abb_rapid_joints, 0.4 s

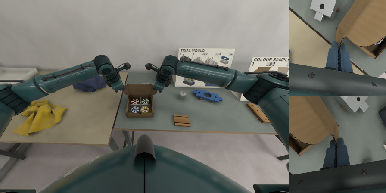R joints 81 30 -85 98 63 -75 0, 543 -69 160, 41 14 -90, 87 -37 33, 2. L joints 76 39 -78 102 64 -76 -7, 542 129 161, 40 -15 -91, -87 -38 -32, 2. Torso joints 407. Base. Head 0 46. Camera 110 0 536, 70 0 -72, 0 -100 0
T_ROB_R: MoveAbsJ [81.3,30.0,-85.0,98.0,63.1,-75.2,0.1], vmax, fine, tool0;
T_ROB_R: g_MoveTo 2.2;
T_ROB_L: MoveAbsJ [76.2,39.4,-78.0,101.7,63.8,-76.1,-7.1], vmax, fine, tool0;
T_ROB_L: g_MoveTo 2.2;
Set_torso [406.8];
Set_base [0.0,0.0,0.0];
Set_head [-0.1,45.9];

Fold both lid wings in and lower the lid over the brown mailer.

T_ROB_R: MoveAbsJ [78.9,31.4,-86.4,105.7,52.2,-75.2,20.9], vmax, fine, tool0;
T_ROB_R: g_MoveTo 3.5;
T_ROB_L: MoveAbsJ [72.5,41.2,-77.9,109.5,53.3,-75.7,12.4], vmax, fine, tool0;
T_ROB_L: g_MoveTo 3.0;
